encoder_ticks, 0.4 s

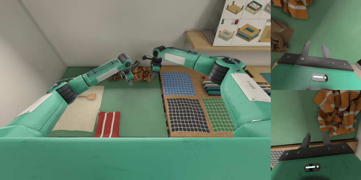R joints 76 22 -95 62 91 -72 -52, 711 -132 881, -5 14 -99, 100 1 -5, 41. L joints 56 18 -67 80 58 -89 -10, 634 47 882, 1 -8 -100, -90 -43 2, 41. Torso joints 726. Base. Head 0 55. Camera 129 0 1506, 57 0 -82, 0 -100 0
2909,2296,965,2748,3085,1233,1459,41,2688,2250,1284,2954,2712,1031,1933,41,726,0,0,2048,2048,2674

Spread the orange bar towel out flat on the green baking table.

2900,2281,965,2701,3064,1256,1426,41,2729,2111,1297,2693,2682,1104,1917,41,726,0,0,2048,2048,2674
